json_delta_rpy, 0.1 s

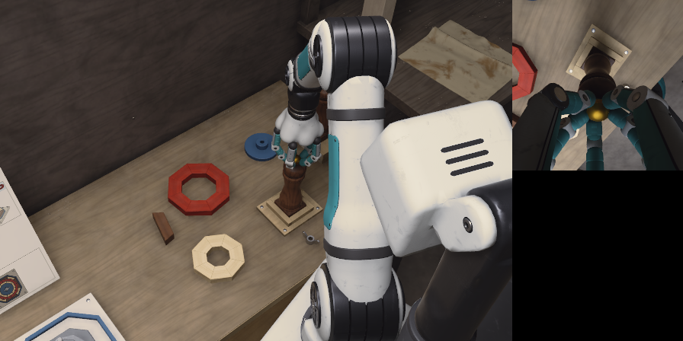R 403 -385 205, 0 1 -100, -80 59 1, 20, tips 0 -18 146, 18 -3 146, 13 13 146, -13 12 147, -17 -5 147. Base. Camera -62 455 1311, 36 -52 -77, -80 -59 3

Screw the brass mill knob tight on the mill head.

{"arm": {"grip": 0.13, "thumb": {"thumb_x": 0.0, "thumb_y": -2.0, "thumb_z": 1.0}, "index": {"index_x": 2.3, "index_y": -1.2, "index_z": 1.1}, "middle": {"middle_x": 2.5, "middle_y": 1.1, "middle_z": 1.0}, "ring": {"ring_x": -1.3, "ring_y": 2.4, "ring_z": 1.1}, "little": {"little_x": -2.5, "little_y": 0.0, "little_z": 1.0}}}
